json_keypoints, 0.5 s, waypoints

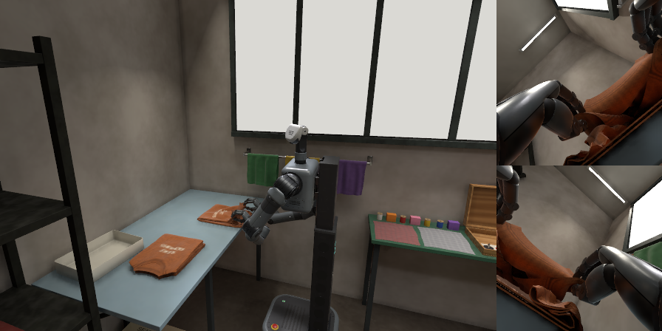R 490 -275 865, 97 2 -25, 24 3 97, 8, tips 17 36 123, 25 60 124, 6 61 124, -14 59 121. L 491 -71 865, 97 2 -24, -24 10 -97, 11, tips 17 -34 123, 25 -61 124, 6 -62 124, -14 -61 121. Base. Camera -209 1497 1680, 35 -90 -26, -93 -36 -1
{"right": {"points": [374.2, -277.5, 894.9, 487.1, -275.5, 852.1, 493.9, -274.7, 878.9], "thumb": [17.1, 36.5, 122.7], "index": [24.7, 59.9, 124.3], "middle": [5.6, 61.4, 124.3], "ring": [-13.7, 59.3, 120.7]}, "left": {"points": [374.0, -73.4, 893.6, 486.9, -69.4, 850.4, 494.2, -72.5, 880.1], "thumb": [17.0, -34.1, 123.0], "index": [24.8, -61.0, 124.4], "middle": [5.6, -61.7, 124.3], "ring": [-13.8, -60.9, 121.1]}, "base": [0.0, 0.0, 0.000]}

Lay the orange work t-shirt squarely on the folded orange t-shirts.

{"right": {"points": [374.6, -277.4, 901.4, 482.9, -276.3, 841.6, 498.3, -274.0, 900.2], "thumb": [16.9, 18.9, 123.5], "index": [26.1, 75.3, 124.3], "middle": [5.6, 75.5, 124.3], "ring": [-15.1, 74.9, 120.7]}, "left": {"points": [373.9, -73.5, 898.6, 483.5, -68.1, 841.3, 497.6, -74.1, 899.3], "thumb": [16.9, -18.5, 123.8], "index": [26.1, -75.5, 124.8], "middle": [5.6, -74.6, 124.9], "ring": [-15.1, -75.0, 121.2]}, "base": [-0.2, 0.0, 0.000]}
